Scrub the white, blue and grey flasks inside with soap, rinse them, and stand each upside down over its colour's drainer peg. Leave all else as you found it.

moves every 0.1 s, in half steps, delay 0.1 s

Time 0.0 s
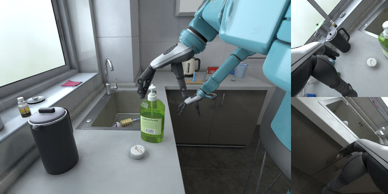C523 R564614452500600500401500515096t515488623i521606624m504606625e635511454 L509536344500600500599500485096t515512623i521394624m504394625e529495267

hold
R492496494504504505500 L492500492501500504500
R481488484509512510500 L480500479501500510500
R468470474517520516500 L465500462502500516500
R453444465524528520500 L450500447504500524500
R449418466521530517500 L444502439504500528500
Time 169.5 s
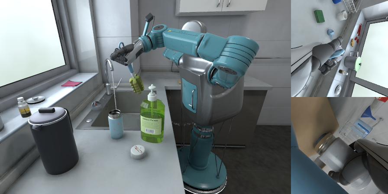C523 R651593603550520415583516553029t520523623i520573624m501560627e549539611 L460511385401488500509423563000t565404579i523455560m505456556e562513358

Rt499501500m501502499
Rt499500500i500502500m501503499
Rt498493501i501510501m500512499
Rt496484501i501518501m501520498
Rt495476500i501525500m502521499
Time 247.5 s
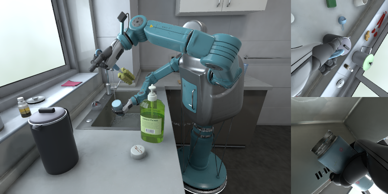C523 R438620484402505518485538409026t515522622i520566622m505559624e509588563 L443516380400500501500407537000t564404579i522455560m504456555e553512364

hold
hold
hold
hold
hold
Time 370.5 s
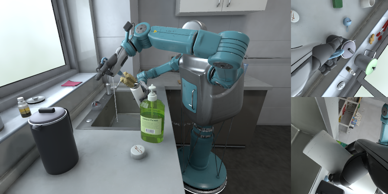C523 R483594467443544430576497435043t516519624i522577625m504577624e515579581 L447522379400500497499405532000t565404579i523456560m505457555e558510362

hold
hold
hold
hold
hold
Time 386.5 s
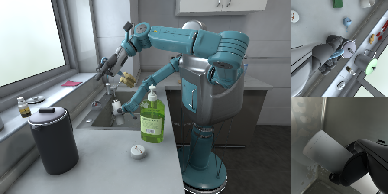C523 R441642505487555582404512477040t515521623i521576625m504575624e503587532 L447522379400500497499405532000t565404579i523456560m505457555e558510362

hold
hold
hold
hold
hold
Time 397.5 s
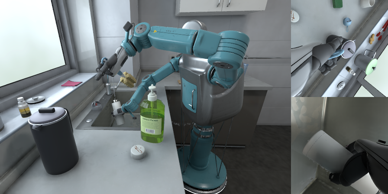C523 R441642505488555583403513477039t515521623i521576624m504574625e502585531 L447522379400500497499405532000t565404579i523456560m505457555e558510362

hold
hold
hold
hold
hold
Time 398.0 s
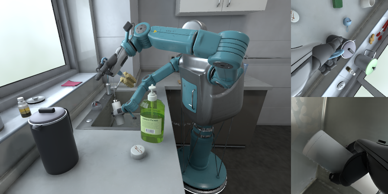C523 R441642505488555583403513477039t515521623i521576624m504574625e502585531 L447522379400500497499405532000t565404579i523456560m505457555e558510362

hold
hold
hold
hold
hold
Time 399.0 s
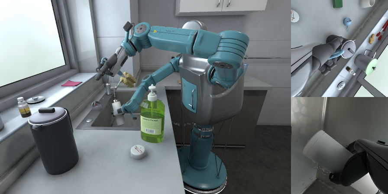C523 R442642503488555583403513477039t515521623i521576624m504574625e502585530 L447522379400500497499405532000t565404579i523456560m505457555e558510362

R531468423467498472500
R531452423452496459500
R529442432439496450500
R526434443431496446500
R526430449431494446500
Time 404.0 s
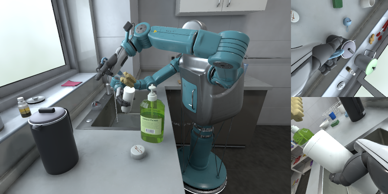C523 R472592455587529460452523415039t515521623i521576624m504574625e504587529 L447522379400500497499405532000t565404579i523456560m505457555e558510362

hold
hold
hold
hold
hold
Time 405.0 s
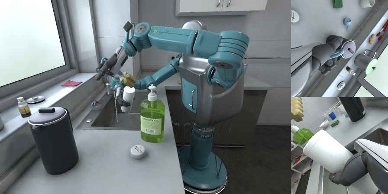C523 R472592455587529460452523415039t515521623i521576624m504574625e504587529 L447522379400500497499405532000t565404579i523456560m505457555e558510362

hold
hold
hold
hold
hold
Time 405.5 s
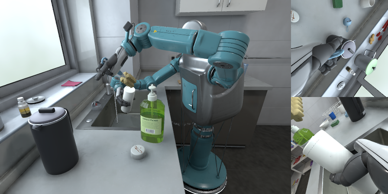C523 R472592455587529460452523415039t514521623i521576624m505574625e504587529 L447522379400500497499405532000t565404579i523456560m505457555e558510362

hold
hold
hold
hold
Rt506537487
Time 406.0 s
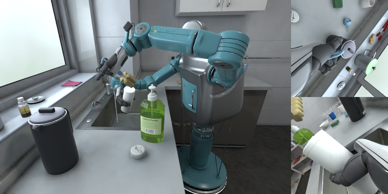C523 R472592455587529460452523415039t514521623i521576624m505574625e504587529 L447522379400500497499405532000t565404579i523456560m505457555e558510362

hold
hold
hold
hold
hold
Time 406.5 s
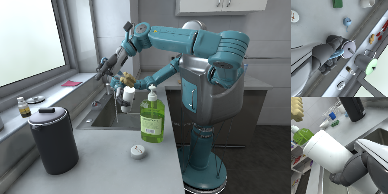C523 R472592455587529460452523415039t515521623i521576624m505574625e504587529 L447522379400500497499405532000t565404579i523456560m505457555e558510362

hold
hold
hold
hold
Rt507537487m500487495
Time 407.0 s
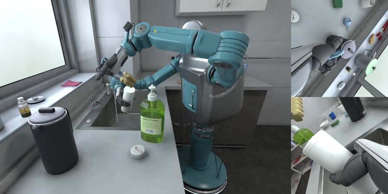C523 R472592455587529460452523415039t515521623i521576624m505574625e504587529 L447522379400500497499405532000t565404579i523456560m505457555e558510362

hold
hold
hold
hold
hold
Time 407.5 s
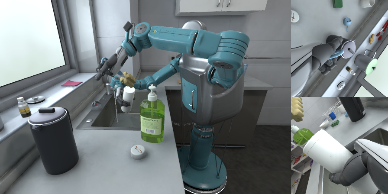C523 R472592455587529460452523415039t516521623i521576624m504574625e504587529 L447522379400500497499405532000t565404579i523456560m505457555e558510362

hold
hold
hold
hold
Rt504537487
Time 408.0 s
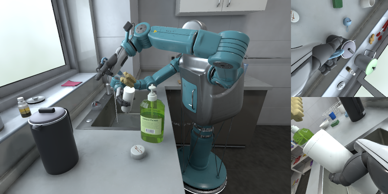C523 R472592455587529460452523415039t516521623i521576624m504574625e504587529 L447522379400500497499405532000t565404579i523456560m505457555e558510362

hold
hold
hold
hold
hold
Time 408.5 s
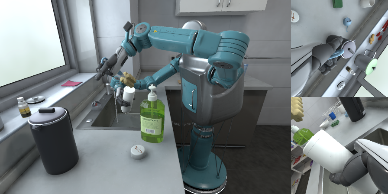C523 R472592455587529460452523415039t515521623i521576624m504574625e504587529 L447522379400500497499405532000t565404579i523456560m505457555e558510362

hold
hold
hold
hold
hold
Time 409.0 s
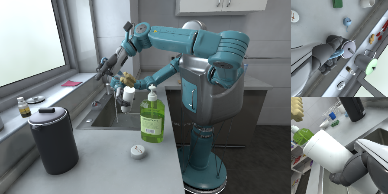C523 R472592455587529460452523415039t515521623i521576624m504574625e504587529 L447522379400500497499405532000t565404579i523456560m505457555e558510362

hold
hold
hold
hold
hold
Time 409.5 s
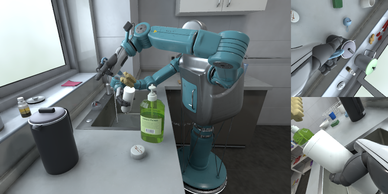C523 R472592455587529460452523415039t515521623i521576624m504574625e504587529 L447522379400500497499405532000t565404579i523456560m505457555e558510362

hold
hold
hold
hold
hold
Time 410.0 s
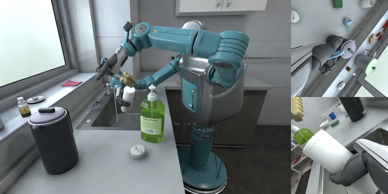C523 R472592455587529460452523415039t515521623i521576624m504574625e504587529 L447522379400500497499405532000t565404579i523456560m505457555e558510362

hold
hold
hold
hold
hold
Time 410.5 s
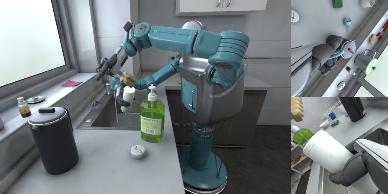C523 R472592455587529460452523415039t515521623i521576624m504574625e504587529 L447522379400500497499405532000t565404579i523456560m505457555e558510362

hold
hold
hold
hold
hold
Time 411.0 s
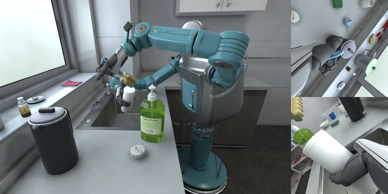C523 R472592455587529460452523415039t515521623i521576624m504574625e504587529 L447522379400500497499405532000t565404579i523456560m505457555e558510362

hold
hold
hold
hold
hold
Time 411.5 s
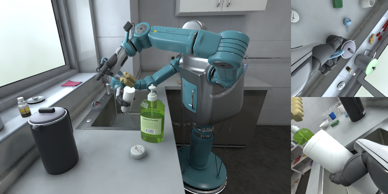C523 R472592455587529460452523415039t515521623i521576624m504574625e504587529 L447522379400500497499405532000t565404579i523456560m505457555e558510362

hold
hold
hold
hold
hold
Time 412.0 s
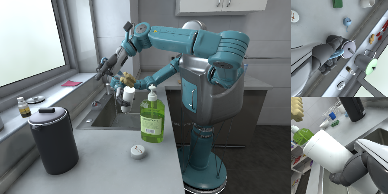C523 R472592455587529460452523415039t515521623i521576624m504574625e504587529 L447522379400500497499405532000t565404579i523456560m505457555e558510362

hold
hold
hold
hold
hold
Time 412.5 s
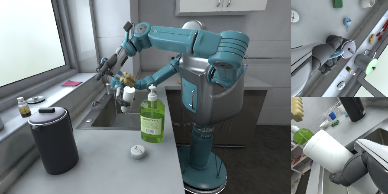C523 R472592455587529460452523415039t515521623i521576624m504574625e504587529 L447522379400500497499405532000t565404579i523456560m505457555e558510362

hold
hold
hold
hold
hold
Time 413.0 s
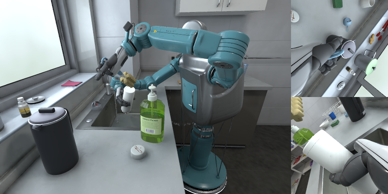C523 R472592455587529460452523415039t515521623i521576624m504574625e504587529 L447522379400500497499405532000t565404579i523456560m505457555e558510362

hold
hold
hold
hold
hold
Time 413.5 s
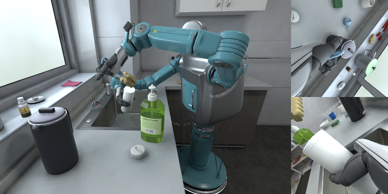C523 R472592455587529460452523415039t515521623i521576624m504574625e504587529 L447522379400500497499405532000t565404579i523456560m505457555e558510362

hold
Rt506536488
hold
hold
hold
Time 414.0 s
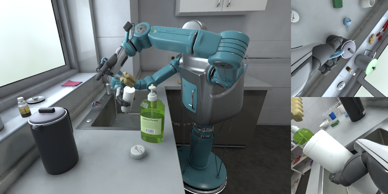C523 R472592455587529460452523415039t515521623i521576624m504574625e504587529 L447522379400500497499405532000t565404579i523456560m505457555e558510362

hold
hold
hold
hold
hold
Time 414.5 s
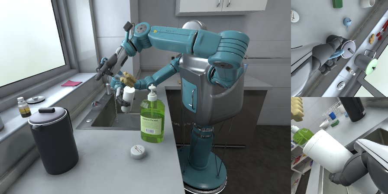C523 R472592455587529460452523415039t516521623i521576624m504574625e504587529 L447522379400500497499405532000t565404579i523456560m505457555e558510362

hold
hold
hold
hold
hold
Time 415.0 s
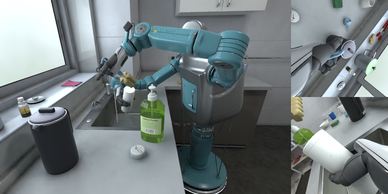C523 R472592455587529460452523415039t516521623i521576624m504574625e504587529 L447522379400500497499405532000t565404579i523456560m505457555e558510362

hold
hold
hold
hold
hold
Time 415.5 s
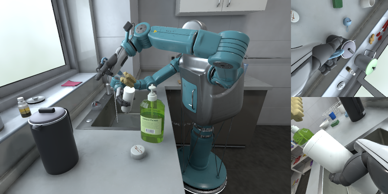C523 R472592455587529460452523415039t516521623i521576624m504574625e504587529 L447522379400500497499405532000t565404579i523456560m505457555e558510362

hold
hold
hold
hold
hold
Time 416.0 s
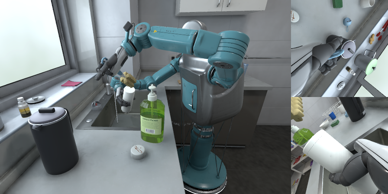C523 R472592455587529460452523415039t516521623i521576624m504574625e504587529 L447522379400500497499405532000t565404579i523456560m505457555e558510362

hold
Rt504536488i499473494
hold
hold
hold
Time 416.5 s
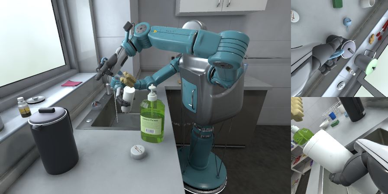C523 R472592455587529460452523415039t515521623i521576625m504574625e504587529 L447522379400500497499405532000t565404579i523456560m505457555e558510362

hold
hold
hold
hold
hold
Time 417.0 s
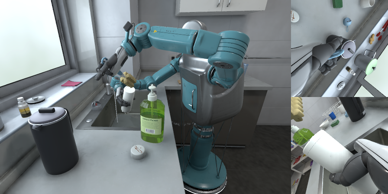C523 R472592455587529460452523415039t515521623i521576625m504574625e504587529 L447522379400500497499405532000t565404579i523456560m505457555e558510362

hold
hold
hold
hold
hold
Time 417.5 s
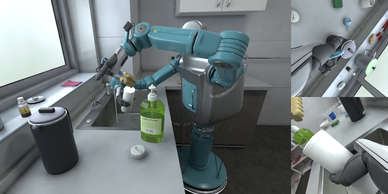C523 R472592455587529460452523415039t515521623i521576625m504574625e504587529 L447522379400500497499405532000t565404579i523456560m505457555e558510362

hold
hold
hold
hold
Rm500486494
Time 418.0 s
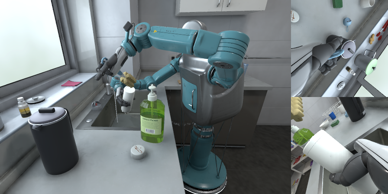C523 R472592455587529460452523415039t515521623i521576625m504574625e504587529 L447522379400500497499405532000t565404579i523456560m505457555e558510362

hold
hold
hold
hold
hold
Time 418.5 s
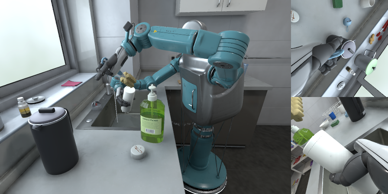C523 R472592455587529460452523415039t515521623i520576625m504573624e504587529 L447522379400500497499405532000t565404579i523456560m505457555e558510362

hold
hold
hold
hold
hold
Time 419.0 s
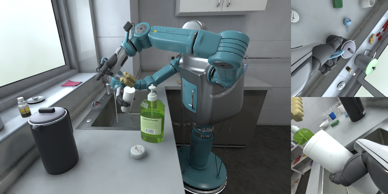C523 R472592455587529460452523415039t515521623i520576625m504573624e504587529 L447522379400500497499405532000t565404579i523456560m505457555e558510362

hold
hold
hold
hold
hold
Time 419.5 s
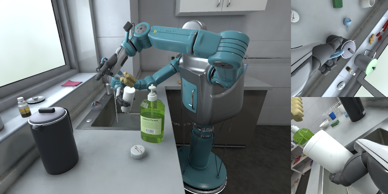C523 R472592455587529460452523415039t515521623i520576625m504573624e504587529 L447522379400500497499405532000t565404579i523456560m505457555e558510362

hold
hold
hold
hold
hold
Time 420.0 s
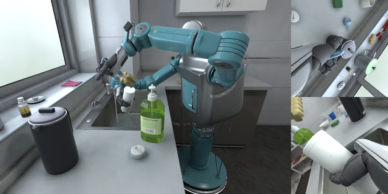C523 R472592455587529460452523415039t515521623i520576625m504573624e504587529 L447522379400500497499405532000t565404579i523456560m505457555e558510362

hold
hold
hold
hold
hold
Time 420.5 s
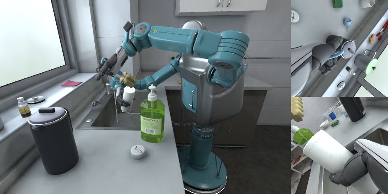C523 R472592455587529460452523415039t515521623i520576625m504573624e504587529 L447522379400500497499405532000t565404579i523456560m505457555e558510362

hold
hold
hold
hold
Rt503536488
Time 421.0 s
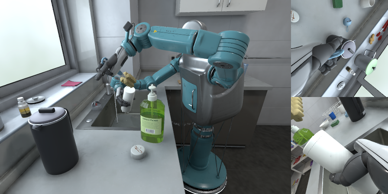C523 R472592455587529460452523415039t515521623i520576625m504573624e504587529 L447522379400500497499405532000t565404579i523456560m505457555e558510362

hold
hold
hold
hold
hold
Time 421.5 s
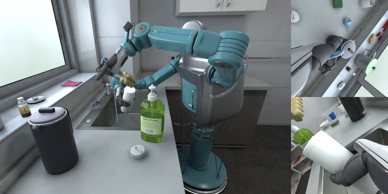C523 R472592455587529460452523415039t513521623i521576625m504574624e504587529 L447522379400500497499405532000t565404579i523456560m505457555e558510362

hold
hold
Rt506536488
hold
hold
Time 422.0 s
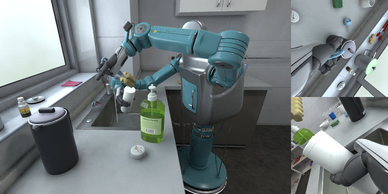C523 R472592455587529460452523415039t513521623i521576625m504574624e504587529 L447522379400500497499405532000t565404579i523456560m505457555e558510362

hold
hold
hold
hold
hold
